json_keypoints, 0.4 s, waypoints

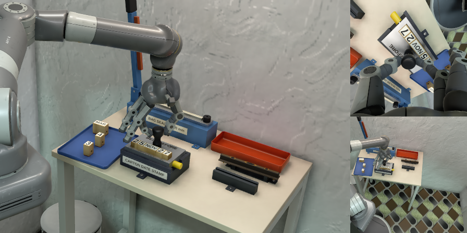R 605 105 127, 0 0 -100, -92 39 0, 29, tips 0 -27 176, 30 101 174, 0 25 177, -30 101 174. Base. Camera -291 -956 903, 59 66 -46, 76 -64 7
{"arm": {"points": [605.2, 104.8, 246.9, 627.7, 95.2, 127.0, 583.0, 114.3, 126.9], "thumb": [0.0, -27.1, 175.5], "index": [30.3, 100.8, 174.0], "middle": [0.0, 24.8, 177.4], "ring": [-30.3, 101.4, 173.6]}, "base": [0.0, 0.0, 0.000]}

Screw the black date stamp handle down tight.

{"arm": {"points": [605.0, 106.1, 247.8, 619.0, 96.5, 127.8, 590.9, 115.1, 127.8], "thumb": [0.0, -2.7, 165.9], "index": [30.3, 98.0, 175.4], "middle": [0.0, -10.0, 161.6], "ring": [-30.3, 97.1, 175.6]}}
